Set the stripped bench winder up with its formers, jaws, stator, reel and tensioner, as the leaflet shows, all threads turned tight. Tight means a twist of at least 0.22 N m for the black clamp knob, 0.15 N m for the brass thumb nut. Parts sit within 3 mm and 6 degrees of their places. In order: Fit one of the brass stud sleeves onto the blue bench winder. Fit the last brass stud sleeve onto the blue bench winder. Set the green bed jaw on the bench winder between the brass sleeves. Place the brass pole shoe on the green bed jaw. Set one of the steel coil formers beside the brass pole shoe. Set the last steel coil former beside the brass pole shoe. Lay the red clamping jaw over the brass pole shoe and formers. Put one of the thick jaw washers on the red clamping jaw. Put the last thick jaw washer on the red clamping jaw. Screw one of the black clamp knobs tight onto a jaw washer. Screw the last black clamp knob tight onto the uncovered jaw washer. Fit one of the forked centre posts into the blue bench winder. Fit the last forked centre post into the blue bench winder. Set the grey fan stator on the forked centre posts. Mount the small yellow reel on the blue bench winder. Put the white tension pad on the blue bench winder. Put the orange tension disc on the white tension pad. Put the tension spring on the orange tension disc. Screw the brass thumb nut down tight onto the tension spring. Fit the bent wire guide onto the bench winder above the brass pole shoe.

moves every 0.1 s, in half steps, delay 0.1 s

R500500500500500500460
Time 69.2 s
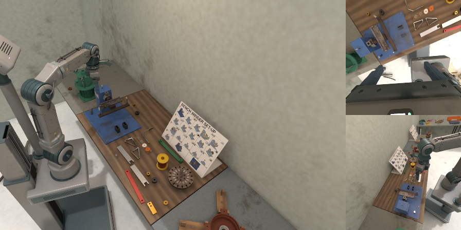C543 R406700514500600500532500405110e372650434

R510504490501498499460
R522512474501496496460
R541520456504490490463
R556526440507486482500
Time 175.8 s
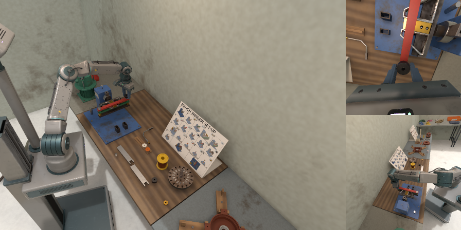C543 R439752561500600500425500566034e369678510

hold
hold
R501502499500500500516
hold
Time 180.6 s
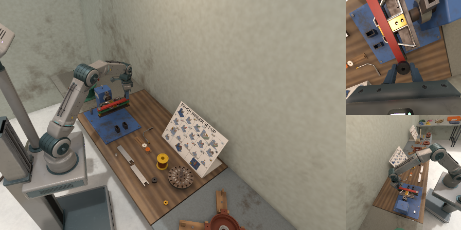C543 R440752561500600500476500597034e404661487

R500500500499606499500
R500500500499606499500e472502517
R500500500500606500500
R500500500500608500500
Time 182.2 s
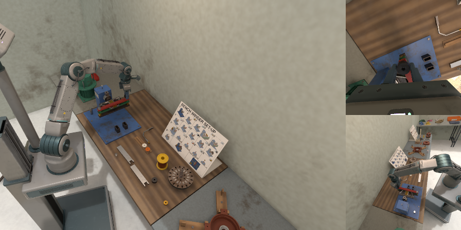C543 R439752561500600500524500403034e383666499

R503500500499608499500
R503500500499606499500
R503500500499606499500e475520520
R501500499499606499500
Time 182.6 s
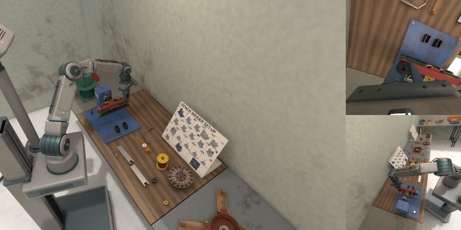C543 R439752561500600500449500414034e379668502

R501500499499606499500
R501500499500608500500
R503500497500608500500e479526521
R503500497500606500500
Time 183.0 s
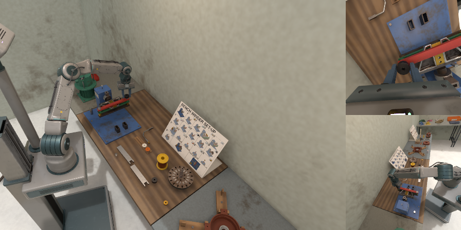C543 R439752561500600500403500476034e374672506

R503500497500606500500
R501500499499608501500
R501500499499600501500
R501500499499562499500
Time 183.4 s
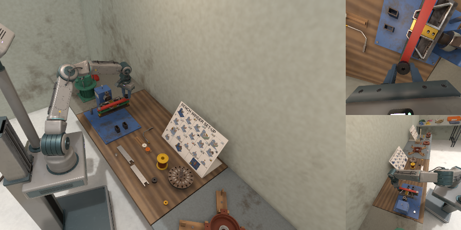C543 R439752561500600500420500559034e369678510

R501500499499524499500
hold
hold
hold
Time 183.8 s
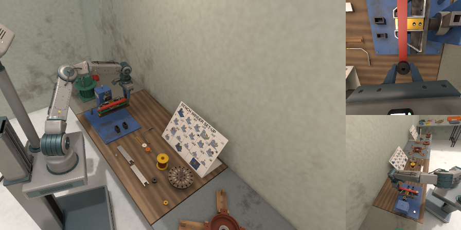C543 R439752561500600500432500574034e369679510

hold
R501500499500500500516
hold
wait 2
R500500500499476499500
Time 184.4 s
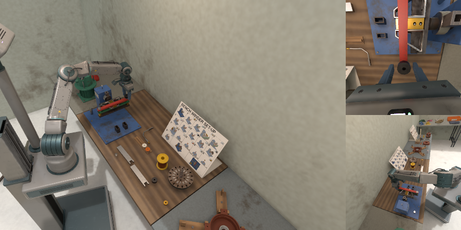C543 R440752561500600500432500574050e369679510

R500500500500434500500e506492494
R500500500500404500500
R499500499500394500500
R501498499500394500500
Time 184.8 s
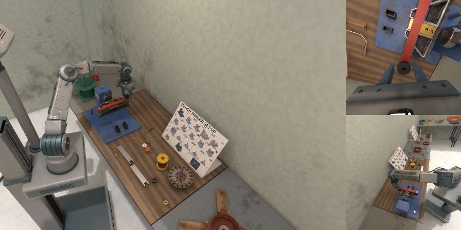C543 R440752561500600500409500540050e370677509

R501498499500394500500
R500498500501394501500e518482487
R499500499500394503500
R500500500500394500500
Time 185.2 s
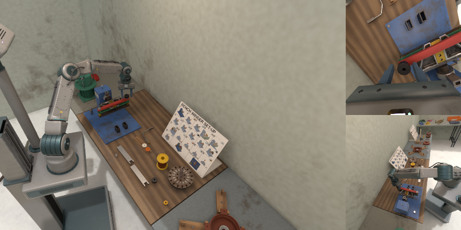C543 R440752561500600500407500464050e375672506

R500500500500394500500
R499498499500394500500
R500500500500392500500
R500500500500392500500e521488487
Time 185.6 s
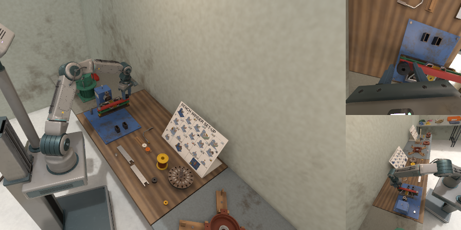C543 R440752561500600500459500409050e379668502

R500500500501394501500
R500498500500394503500
R501498499500394500500
R500500500500394500500
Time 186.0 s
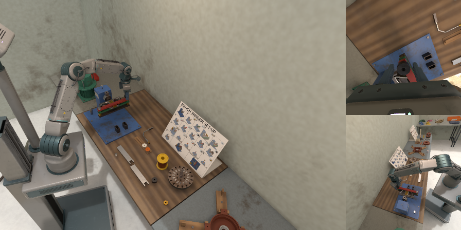C543 R440752561500600500536500407050e385665499

R499500499500394500500e518492487
R500500500500394500500
R500500500500394500500
R500498500500394500500
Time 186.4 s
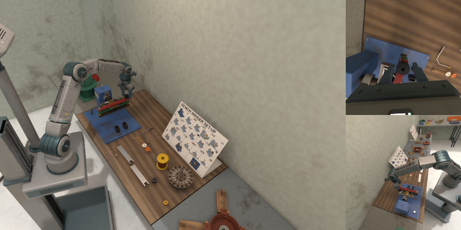C543 R440752561500600500591500460050e389663496

R501498499500394500500
R500500500501394501500e521496487
R500500500501394501500
R499500499500394500500
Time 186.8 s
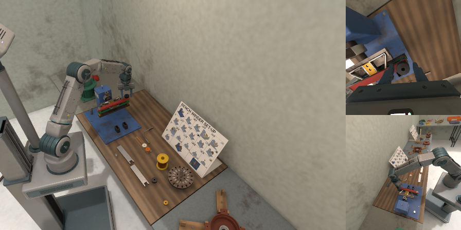C543 R440752561500600500593500536050e394662492

R500498497500394500500
R500500500500394500500
R500500500500394500500
R500500500500392500500e520500491
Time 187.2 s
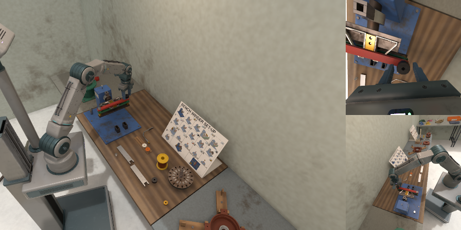C543 R440752561500600500532500595050e401661489

R500498500500392500500
R500500500500394500500
R501500499501394501500
R501500499501418501480
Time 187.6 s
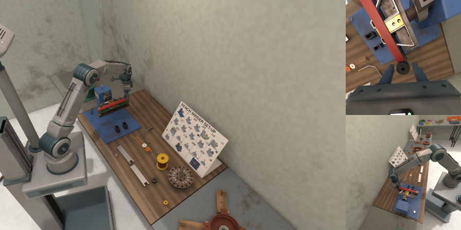C543 R440752561500600499464501593050e405661487

R500500500500460500500
hold
hold
R499500499500524500495
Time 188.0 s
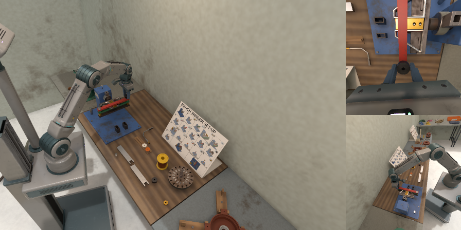C543 R440752561500600500432500573034e408662486

R499500499500564500500
R499500499500594500500e472496514
R499500499500606500500
R499500499499608499500
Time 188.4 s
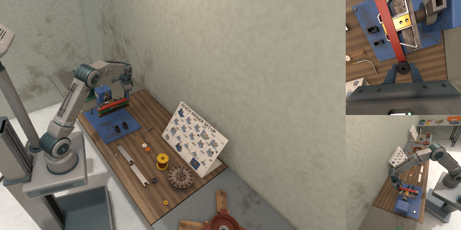C543 R440752561500600500466500594034e404661487

R500500500499606499500
R500500500500606500500
R500500500500606500500
R500500500499608501500
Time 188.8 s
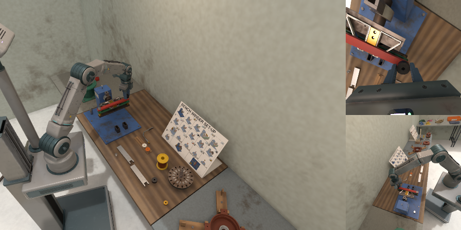C543 R440752561500600500543500590034e400661490

R500500500499608501500e472506517
R500500500499606501500
R500500500497606500500
R501500501499606499500
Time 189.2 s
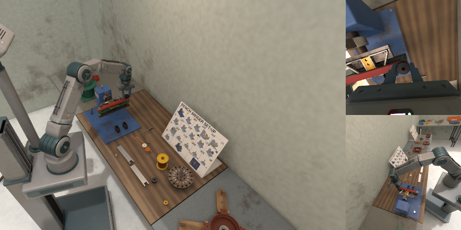C543 R440752561500600500594500534034e394662493

R501500501500606500500
R501500501500608500500
R501500501500608500500e473510519
R501500501500606500500
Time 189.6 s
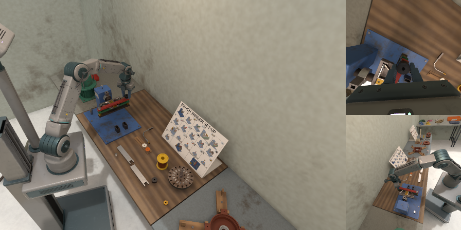C543 R439752561500600500590500457034e389663495

R501500501499606499500
R503500500499606499500
R503500500499606499500
R503500500499608499500e473516519
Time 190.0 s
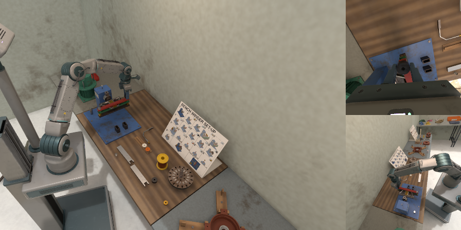C543 R439752561500600500534500406034e384665499

R503500500499608499500
R503500500499606499500
R504500499499606499500
R504500499499606499500e476522521
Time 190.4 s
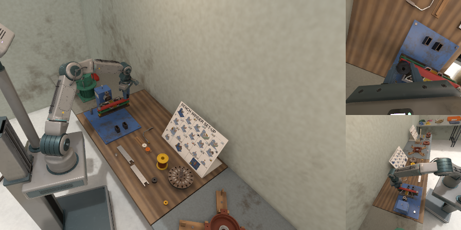C543 R439752561500600500457500410034e379668502

R504500499499608499500
R503500497499608499500
R503500497499606499500
R503500497499606499500
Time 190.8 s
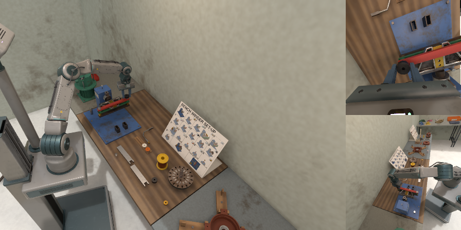C543 R439752561500600500406500466034e374672506

R503500497500608500500e480528520
R503500497500608500500
R501500499499606499500
R501500499497582500500
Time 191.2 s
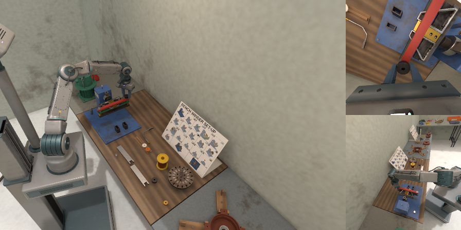C543 R439752561500600500410500543034e370677509

R501500499500542500500
R501500499500512500500
hold
hold
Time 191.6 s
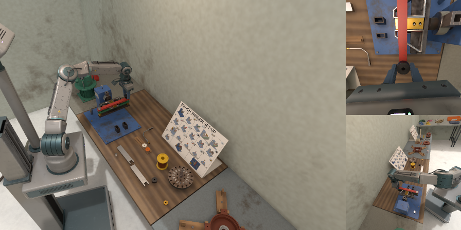C543 R440752561500600500432500574034e369679511

R501500499500500500516
hold
hold
hold
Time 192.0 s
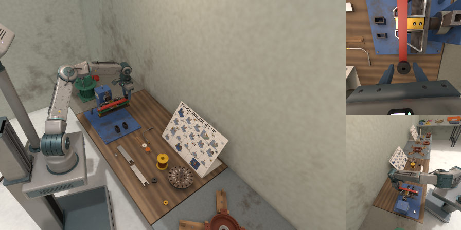C543 R440752561500600500432500574050e369679511

R499500499500476500500
R499500499500436500500
R500500500500410500500e513484490
R500500500500400500500
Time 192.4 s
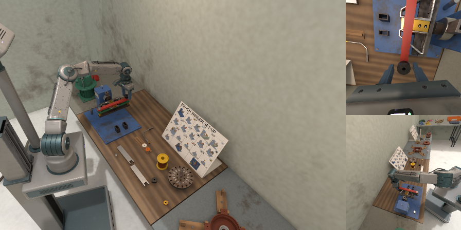C543 R440752561500600500418500558050e370678510

R500500500500398500500
R501498499500398500500
R501498499500398500500e517482486
R500500500500400500500
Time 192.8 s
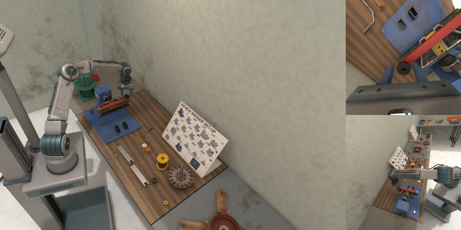C543 R440752561500600500402500478050e374672506

R497500500500400500500
R499500499500398503500
R501498499500398503500
R503500500500400500500e518486487
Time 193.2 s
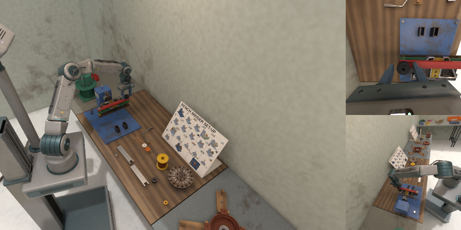C543 R440753561500600500443499418050e379669502

R500498500500400500500
R497500500500398500500
R501500499500420500477
R501500499500460500500
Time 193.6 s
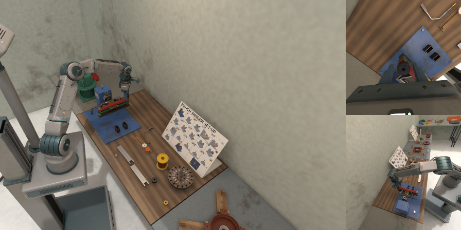C543 R440752561500600500505500400050e382666500

hold
hold
R499500499500524500500
R499500499500566500492e482510513
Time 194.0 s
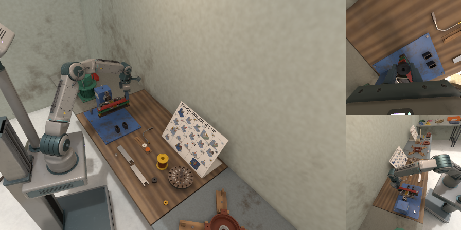C543 R440752561500600500523500403034e384666499

R499500499500596500500
R500500500500604500500
R500500500500604500500
R500500500500606500500e475520520
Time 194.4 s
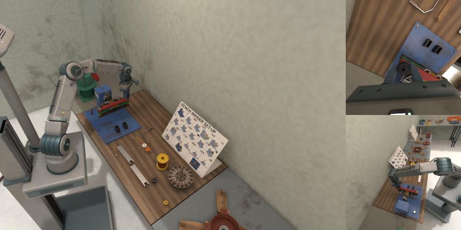C543 R440752561500600500464500407034e380668502

R500500500500606500500
R500500500499606499500
R501500501499582499500
R501500501500542500500
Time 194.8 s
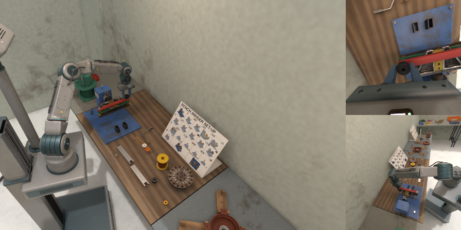C543 R440752561500600500409500459034e375672506

hold
hold
R501500499500522500500
R501500499500538500500
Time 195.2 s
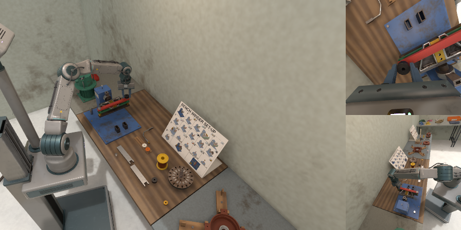C543 R439752561500600500403500475033e374673506

R501500499500530500500
hold
hold
R503500500500504500515
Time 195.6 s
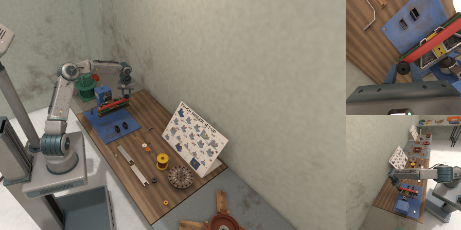C543 R439752561500600500400500491033e373673507

hold
hold
hold
R497494500
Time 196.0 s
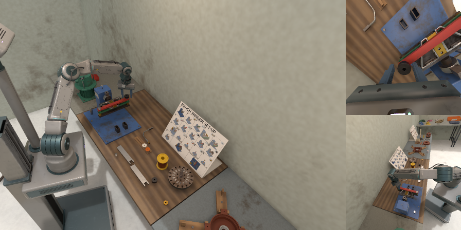C543 R440753561500600500400500493048e373673507

R499474499
R501452499500500500504
R503440494e498484487
R507444484
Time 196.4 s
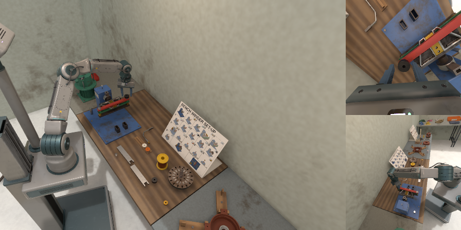C543 R440747561500600500400500493052e373672506

R514464460500492500500
R528484432500482500500
R539504406500470500500
R545518393500460500500
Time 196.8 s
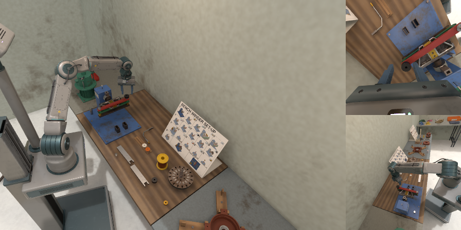C543 R444739550500600500401500484052e374663498

R545526388500454500500e524462459
R547528386500450500500e528468460
R545530388499446501500
R545532388499442501500
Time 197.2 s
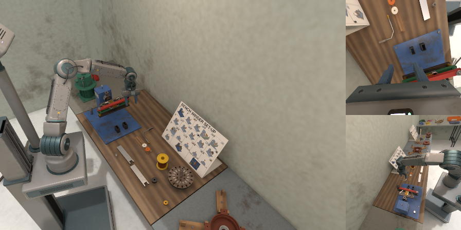C543 R453744529500600500410500456052e379657492

R548534388499440499500
R547534389500438500500
R545536391500436500500
R547538389500436500500
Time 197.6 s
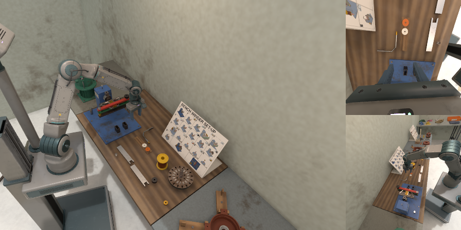C543 R464753503499600500442500418052e392651480

R545538391500436500500e556496465
R545538391500434500500e559500465
R545540391500434500500e563504461
R547540389500436500500
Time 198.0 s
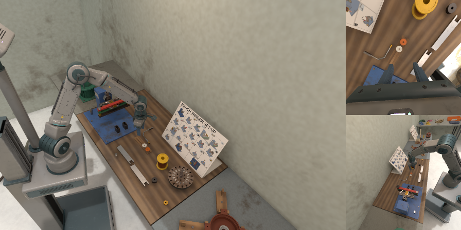C543 R473760482500600500480500402052e402651474

R545540391500438500500
R545542393500438500500
R547544392500440500500
R547542392499444499500
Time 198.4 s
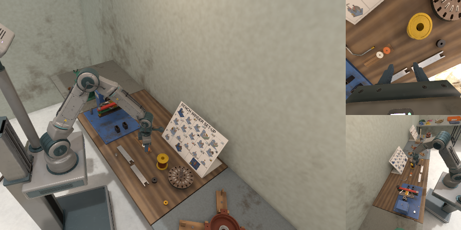C543 R483769459499600500526500404052e417653464

R545544391499448499500
R544544395500452500500e564532443
R541544403501458499500e559536446
R534542419501466499500
